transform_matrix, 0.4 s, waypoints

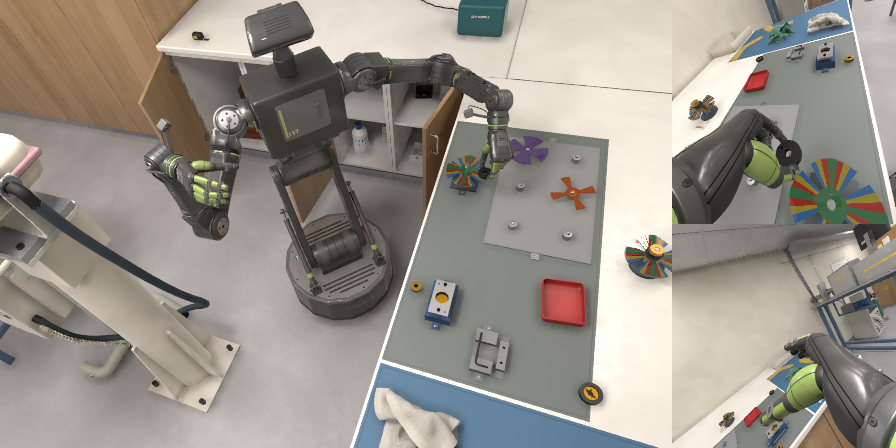R 416 -272 503, 40 89 -22, 89 -32 33, 96, tips 15 -12 123, 21 106 124, 4 106 125, -13 107 122, -28 104 102. L 424 465 116, -5 -25 -97, -98 19 1, 24, tips 16 -19 124, 15 -71 125, 6 -45 63, -10 -43 56, -22 -41 51. Base. Camera 1255 -221 1280, -60 12 -79, 39 91 -15
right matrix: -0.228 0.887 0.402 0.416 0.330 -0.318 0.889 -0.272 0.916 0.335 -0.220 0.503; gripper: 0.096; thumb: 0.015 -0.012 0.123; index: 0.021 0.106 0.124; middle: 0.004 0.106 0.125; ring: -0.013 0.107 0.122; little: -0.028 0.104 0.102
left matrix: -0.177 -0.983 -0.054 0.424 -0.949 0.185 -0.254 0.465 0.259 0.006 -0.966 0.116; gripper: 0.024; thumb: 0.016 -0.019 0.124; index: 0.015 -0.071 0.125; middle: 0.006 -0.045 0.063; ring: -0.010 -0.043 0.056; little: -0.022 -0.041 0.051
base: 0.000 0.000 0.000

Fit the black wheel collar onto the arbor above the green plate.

left matrix: -0.563 -0.809 -0.170 0.394 -0.781 0.588 -0.210 0.460 0.269 0.014 -0.963 0.113; gripper: 0.009; thumb: 0.017 -0.041 0.119; index: 0.018 -0.051 0.120; ring: -0.010 -0.042 0.056; little: -0.021 -0.041 0.052
